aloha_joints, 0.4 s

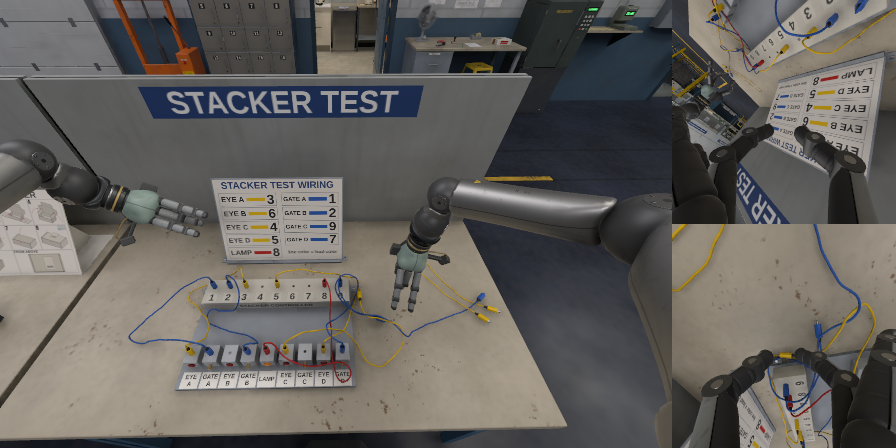R joints 85 36 -105 87 -65 1 -34, 565 -183 138, 1 15 -99, -99 10 0, 24, tips 0 -21 145, 23 101 131, 0 20 147, -23 103 129. L joints 79 64 -78 69 -69 40 -22, 615 365 314, 22 -72 -65, 61 62 -49, 23, tips 0 21 145, 23 -102 129, 0 -19 147, -23 -99 133. Torso joints 919. Base. Head 0 45. Camera 138 1 788, 70 0 -71, 0 -100 0
[1.375, 1.110, -1.363, 1.199, -1.200, 0.696, -0.379, 0.18, 0.000, 0.021, 0.145, 0.023, -0.102, 0.129, 0.000, -0.019, 0.147, -0.023, -0.099, 0.133, 1.478, 0.633, -1.834, 1.516, -1.126, 0.024, -0.588, 0.19, 0.000, -0.021, 0.145, 0.023, 0.101, 0.131, 0.000, 0.020, 0.147, -0.023, 0.103, 0.129, 0.919, 0.000, 0.000, 0.000, 0.000, 0.786]

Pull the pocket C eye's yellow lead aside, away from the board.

[1.375, 1.109, -1.363, 1.198, -1.201, 0.697, -0.380, 0.18, 0.000, 0.021, 0.145, 0.023, -0.102, 0.129, 0.000, -0.020, 0.147, -0.023, -0.102, 0.129, 1.469, 0.622, -1.830, 1.537, -1.137, 0.006, -0.540, 0.19, 0.000, -0.022, 0.145, 0.023, 0.103, 0.129, 0.000, 0.020, 0.147, -0.023, 0.102, 0.129, 0.919, 0.000, 0.000, 0.000, 0.000, 0.787]
